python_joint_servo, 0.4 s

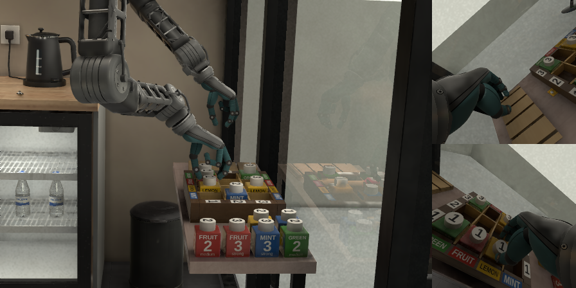R joints -4 24 -65 103 -35 -66 79, 293 -36 92, 8 0 -100, 100 -1 8, 38, tips 15 20 124, 24 73 126, 6 73 126, -10 40 62. L joints 3 71 -55 119 0 -39 70, 355 290 165, 0 0 -100, -98 19 0, 20, tips 15 -29 124, 24 -64 125, 6 -64 125, -10 -40 66. Torso joints 610. Base. Camera 116 -1829 582, 10 97 -22, 99 -10 4
right.servo_j([-0.074, 0.424, -1.126, 1.793, -0.611, -1.155, 1.385])
right.gripper.move(0.038)
right.move_thumb(0.015, 0.020, 0.124)
right.move_index(0.024, 0.073, 0.126)
right.move_middle(0.006, 0.073, 0.126)
right.move_ring(-0.010, 0.040, 0.062)
left.servo_j([0.044, 1.240, -0.966, 2.082, 0.007, -0.676, 1.229])
left.gripper.move(0.020)
left.move_thumb(0.015, -0.029, 0.124)
left.move_index(0.024, -0.064, 0.125)
left.move_middle(0.006, -0.064, 0.125)
left.move_ring(-0.010, -0.040, 0.066)
torso.move(0.610)
base.move(0.000, 0.000, 0.000)

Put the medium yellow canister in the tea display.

right.servo_j([-0.070, 0.541, -1.081, 1.943, -0.523, -1.182, 1.331])
right.gripper.move(0.042)
right.move_thumb(0.015, 0.018, 0.124)
right.move_index(0.024, 0.075, 0.126)
right.move_middle(0.006, 0.076, 0.126)
right.move_ring(-0.010, 0.040, 0.066)
left.servo_j([0.045, 1.238, -0.966, 2.082, 0.007, -0.677, 1.228])
left.move_middle(0.005, -0.065, 0.125)
